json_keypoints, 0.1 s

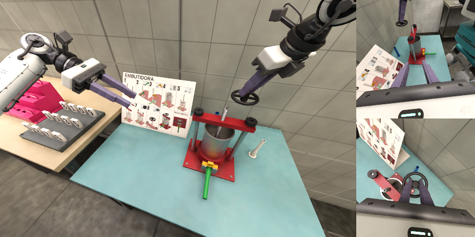R 539 -235 340, 42 12 -90, 36 -93 4, 24. L 499 182 328, -7 -82 -57, -100 9 0, 45. Base. Camera 153 2 561, 73 2 -68, 3 -100 0
{"right": {"points": [488.9, -248.9, 448.0, 531.1, -214.4, 338.9, 546.9, -255.3, 340.9]}, "left": {"points": [507.8, 279.9, 396.1, 466.6, 184.6, 327.6, 531.5, 179.0, 327.4]}, "base": [0.0, 0.0, 0.000]}

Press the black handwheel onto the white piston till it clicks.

{"right": {"points": [465.2, -220.9, 481.4, 509.1, -193.7, 372.6, 517.6, -212.2, 373.3]}, "left": {"points": [507.7, 279.9, 396.3, 466.5, 184.7, 327.7, 531.3, 179.1, 327.5]}}
